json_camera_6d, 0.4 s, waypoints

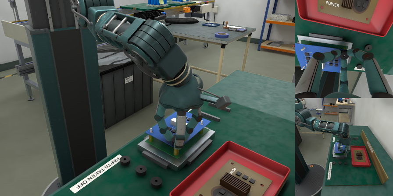R 71 93 572, 0 89 46, -89 21 -41, 21, tips 0 -18 152, 16 9 153, -17 10 153. Base. Camera 428, 0 -89 -46
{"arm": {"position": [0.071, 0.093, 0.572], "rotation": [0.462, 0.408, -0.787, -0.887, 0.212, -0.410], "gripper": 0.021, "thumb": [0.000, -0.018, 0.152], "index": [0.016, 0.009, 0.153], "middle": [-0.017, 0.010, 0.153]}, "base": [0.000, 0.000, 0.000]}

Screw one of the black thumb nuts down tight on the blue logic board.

{"arm": {"position": [0.070, 0.093, 0.571], "rotation": [-0.115, 0.453, -0.884, -0.993, -0.056, 0.101], "gripper": 0.035, "thumb": [0.000, -0.028, 0.152], "index": [0.023, 0.014, 0.151], "middle": [-0.022, 0.012, 0.150]}, "base": [0.000, 0.000, 0.001]}
